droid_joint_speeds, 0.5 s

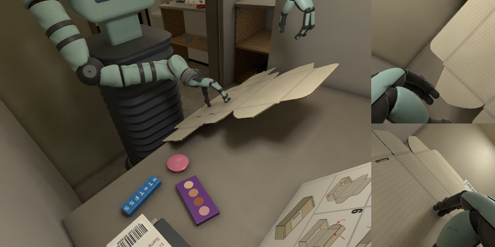R joints 28 2 -69 77 -28 -77 112, 438 83 861, 58 6 -81, 81 8 58, 81, tips 12 -10 102, 18 89 104, 4 89 105. L joints 52 44 -29 87 82 -110 73, 559 258 1063, -20 -2 -98, -97 -9 20, 35, tips 12 -15 105, 18 -63 105, 3 -63 105. Torso joints 356. Base. Camera 883 -346 1286, -65 42 -63, 62 78 -12

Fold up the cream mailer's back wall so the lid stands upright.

[-0.03, -0.06, -0.01, -0.02, -0.03, -0.04, 0.01, 0.11, 0.000, 0.000, 0.000, 0.000, 0.000, 0.000, 0.001, 0.002, -0.001, -0.07, 0.08, 0.03, 0.10, 0.05, -0.01, 0.01, 0.56, 0.000, 0.000, 0.000, 0.000, 0.000, 0.000, 0.000, 0.000, 0.000, 0.000, 0.025, -0.024, 0.000]
